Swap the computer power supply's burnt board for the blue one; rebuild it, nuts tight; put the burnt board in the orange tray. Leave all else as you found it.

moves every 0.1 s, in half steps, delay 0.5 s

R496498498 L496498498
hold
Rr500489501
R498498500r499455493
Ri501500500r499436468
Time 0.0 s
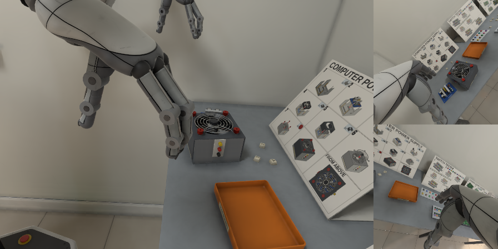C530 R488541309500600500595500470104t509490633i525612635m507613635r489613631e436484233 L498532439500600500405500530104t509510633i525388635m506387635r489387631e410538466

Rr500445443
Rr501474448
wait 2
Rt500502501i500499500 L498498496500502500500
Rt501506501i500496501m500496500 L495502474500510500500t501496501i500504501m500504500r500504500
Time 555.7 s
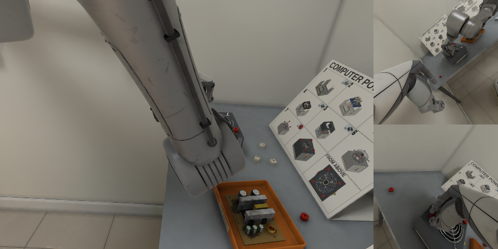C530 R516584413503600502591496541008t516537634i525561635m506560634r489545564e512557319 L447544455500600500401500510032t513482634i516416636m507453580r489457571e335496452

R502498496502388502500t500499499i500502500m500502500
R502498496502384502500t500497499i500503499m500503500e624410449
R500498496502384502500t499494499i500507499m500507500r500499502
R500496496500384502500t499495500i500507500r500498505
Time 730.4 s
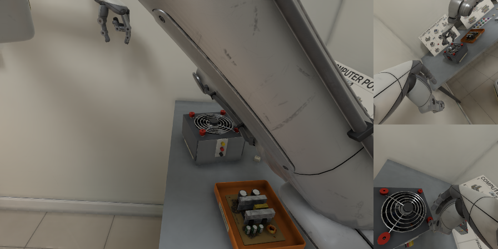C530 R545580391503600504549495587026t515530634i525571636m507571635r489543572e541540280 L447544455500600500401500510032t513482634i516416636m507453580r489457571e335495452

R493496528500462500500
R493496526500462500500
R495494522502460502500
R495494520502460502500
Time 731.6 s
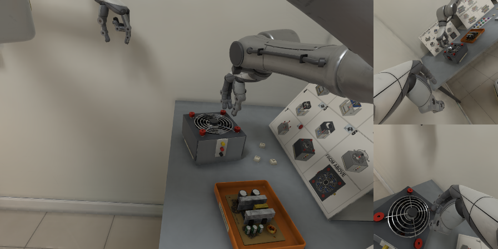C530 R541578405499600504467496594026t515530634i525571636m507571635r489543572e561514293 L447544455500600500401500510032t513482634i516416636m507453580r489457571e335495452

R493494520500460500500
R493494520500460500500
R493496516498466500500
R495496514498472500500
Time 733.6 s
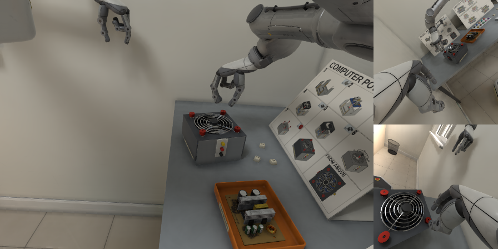C530 R538578415496600502415495552026t515530634i525571636m507571635r489543572e562505320 L447544455500600500401500510032t513482634i516416636m507453580r489457571e334495452

hold
hold
R500500498500502500500t500503500i500496500m500497500
R502502496500504500500t501504500i500494500m500495500
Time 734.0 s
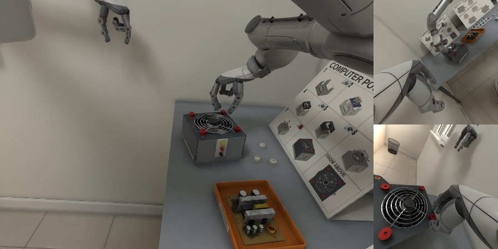C530 R538584415496600502415495552026t515530634i525571636m507571635r489543572e561508320 L447544455500600500401500510032t513482634i516416636m507453580r489457571e334495452

R500500496500506500500i500494500
R500498496500506500500t501504500i500494500m500495500
R498498496502508500500t501504500i500494500m500495500
R500498498502514500500m500495500
R500498498500524500500t501504500i500499499m500500499e507494484
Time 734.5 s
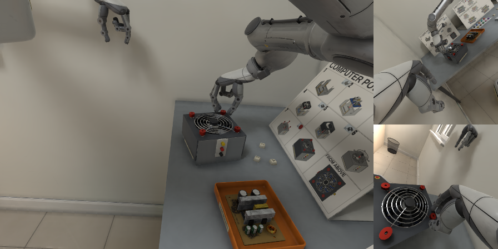C530 R538584415496600502415495553023t515531634i525570636m507570635r489543572e561509320 L447544455500600500401500510032t513482634i516416636m507453580r489457571e334495452

R500500496500538500500t500502500i499496499m500498499
R502500496500556498500t501507498i499495498m499496498r500500498
R502500496500570498500t501510497i499492498m499493498r500500497
R500500496502576500500t501510496r500500497e482552443
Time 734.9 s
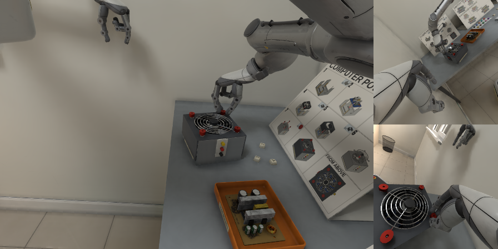C530 R538584415496600503419495559012t516536634i526563636m507564636r489543572e561509318 L447544455500600500401500510032t513482634i516416636m507453580r489457571e334495452

R496500496504578500500t500509497r500500497
R498500498502580500500t500509497m500494497r500500497
R498502498502580498500t500506499i499496499r500500497
R500502498502580498500t500504499i499499499r500500497
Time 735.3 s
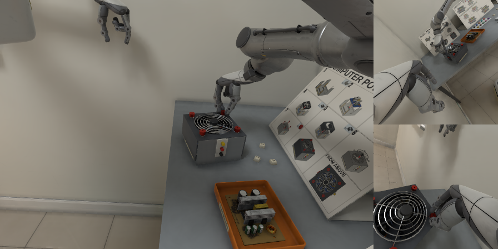C530 R539584415498600503440497580010t516537634i526562636m507564635r489543571e563508313 L447544455500600500401500510032t513482634i516416636m507453580r489457571e334495452

R500506496500580498500t500502500i499499500m500496499r500501498
R500506496500580498500t500503499r500501498
R498506496500580498500t500504499i500498500m500496499
R500506496498580498500t500505498i500498499m500495498r500501498
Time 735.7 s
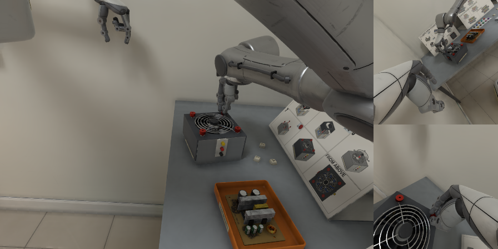C530 R538584415499600504492496600005t517540633i526558635m506563635r489543567e557522302 L447544455500600500401500510032t513482634i516416636m507453580r489457571e334495452

R500508496498580498500t500505499r500501498e426550559
R500508496498580498500t500504498i499498499e429538567
R500508494498578500500t500504499r500501498e431530569
R500508494498562500500t500503499e444518560
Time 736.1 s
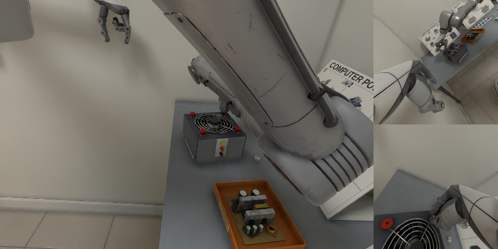C530 R538583415501600505547495588001t517542633i525557635m507563635r489544564e542540302 L447544455500600500401500510032t513482634i516416636m507453580r489457571e335495452

R498506496496542500500e462510545
R498506494496522500500
R500506494498510500500
hold
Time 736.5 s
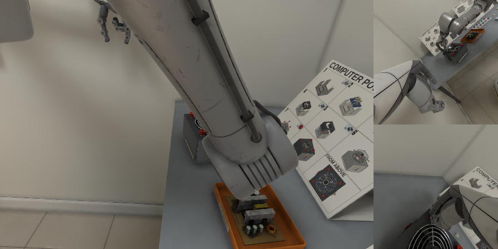C530 R539584415504600503587495549000t518544632i525557634m507562635r489545562e527551313 L447544455500600500401500510032t513482634i516416636m507453580r489457571e335496452

hold
R498492494t499503499i499498499r500501500
R498476494498498500500t498496500i500505500m500502499r500500502
R500460496498488500500t497484501i501517501m500513500r500498506
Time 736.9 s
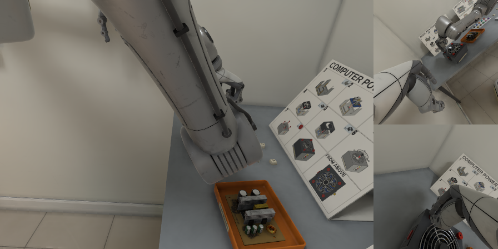C530 R539583415504600502597495525000t518544632i525557634m507562635r489546560e519554321 L447544455500600500401500510032t513482634i516416636m507453580r489457571e335496452

R500456496498478500500t496475502i501525501m500523501r500498507
R500460492500470502500t496478502i500522501m500520501r500499506
R504464488500466502500m500511500r500499506e541482472
R509466480500462502500t499495500
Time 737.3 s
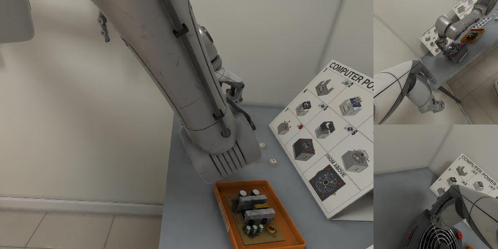C530 R539583415504600502597495524000t518544632i525557634m507560635r489546560e519554322 L447544455500600500401500510032t513482634i516416636m507453580r489457571e335496452

R513466473500460502500i500501500
R516468463500460502500
R518468455498462502500
R518468453498462502500
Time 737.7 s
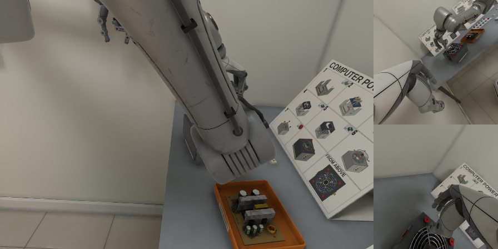C530 R538574414504600502591496540045t514521634i526581635m507582635r489544568e523552320 L447544455500600500401500510032t513482634i516416636m507453580r489457571e335495452

R518470457500460502500
R518474457500460502500e547460434
R518474457500460502500
R518474457500462502500
